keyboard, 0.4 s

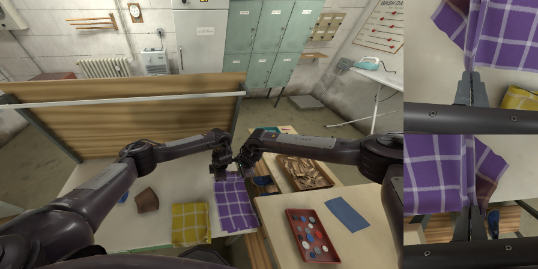R 201 646 357, -2 100 10, -13 -10 99, 2. L 77 649 341, -2 100 9, 13 9 -99, 2. Base. Head 9 45. Camera 1550, 0 71 71, 100 0 0

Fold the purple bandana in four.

R> f1 w2
